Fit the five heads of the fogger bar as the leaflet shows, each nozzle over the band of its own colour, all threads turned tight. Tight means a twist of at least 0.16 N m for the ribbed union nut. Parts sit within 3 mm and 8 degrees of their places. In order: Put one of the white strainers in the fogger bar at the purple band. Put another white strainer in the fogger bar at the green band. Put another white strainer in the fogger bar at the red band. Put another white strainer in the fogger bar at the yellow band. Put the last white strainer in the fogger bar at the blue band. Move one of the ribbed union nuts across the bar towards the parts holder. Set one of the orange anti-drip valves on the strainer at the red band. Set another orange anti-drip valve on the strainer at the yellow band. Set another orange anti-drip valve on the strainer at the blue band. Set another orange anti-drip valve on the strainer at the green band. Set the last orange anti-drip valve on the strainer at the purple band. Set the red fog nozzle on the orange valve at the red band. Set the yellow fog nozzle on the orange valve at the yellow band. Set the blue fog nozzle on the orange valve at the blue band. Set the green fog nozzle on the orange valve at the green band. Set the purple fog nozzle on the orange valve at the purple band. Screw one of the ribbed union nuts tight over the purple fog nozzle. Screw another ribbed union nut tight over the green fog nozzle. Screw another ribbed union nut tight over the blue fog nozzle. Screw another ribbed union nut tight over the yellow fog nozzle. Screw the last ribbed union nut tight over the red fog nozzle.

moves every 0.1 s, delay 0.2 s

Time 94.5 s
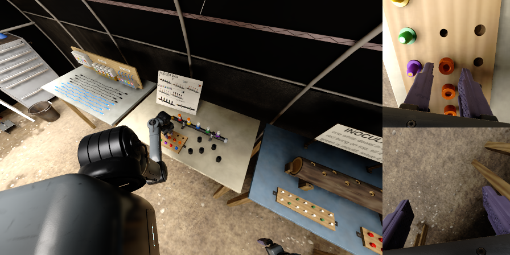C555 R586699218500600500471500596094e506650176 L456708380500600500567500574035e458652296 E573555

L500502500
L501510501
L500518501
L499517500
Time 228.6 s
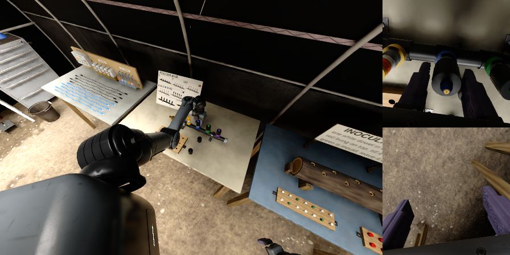C555 R586699218500600500471500596094e506650176 L513696403500600499595499468043e472636331 E573555

L500500500500446501500
L500500500500446500500
L500500500500447500500
L500500500500447500500
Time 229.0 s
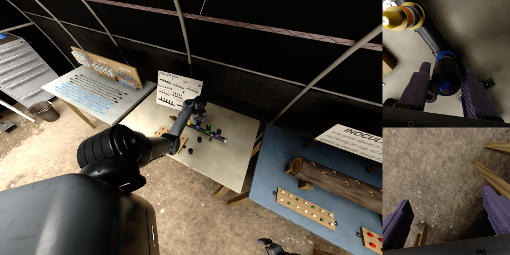C555 R586699218500600500471500596094e506650176 L513696403500600500587500549043e472640326 E573555

L500500500501446500500
L500500500500446501500
L500500500500447500500
L500499501501447500500
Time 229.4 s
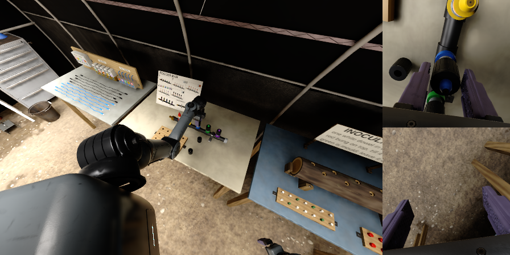C555 R586699218500600500471500596094e506651176 L513697403500600499523501597043e472641323 E573555

L500500500500446500500
L500501500500446500500
L500500500500446500500
L500500500500447500500
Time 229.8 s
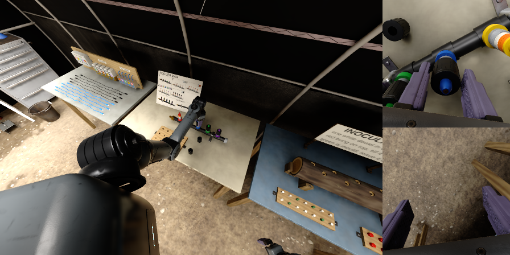C555 R586699218500600500471500596094e506650176 L513697403500600500443500582043e472642322 E573555

L500500500500447500500
L500500501500446500500
L500500501499446500500
L500500500499446500500e510493509
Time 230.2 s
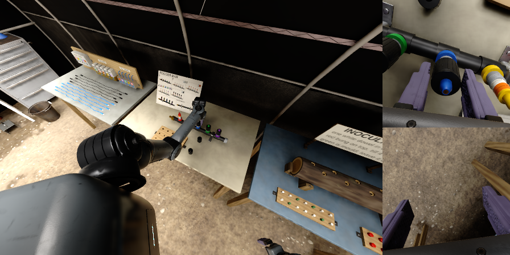C555 R586699218500600500471500596094e506650176 L513697403500600500401500513043e474641323 E573555

L500500499500447500500
L500499500500447501500
L500500500500447501500
L500500501500447500500
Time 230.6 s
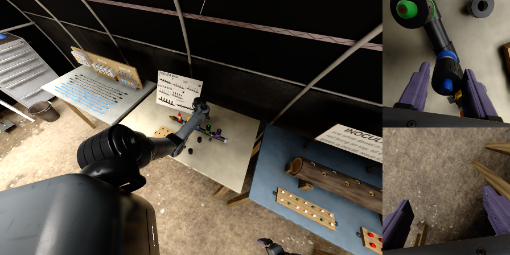C555 R586699218500600500471500596094e506650176 L513696403500600500424500435043e478637326 E573555

L500500499500446500500
L500500500500446500500e510492504
L500500500500447500500e503497501
L500500499500447500500e499500500
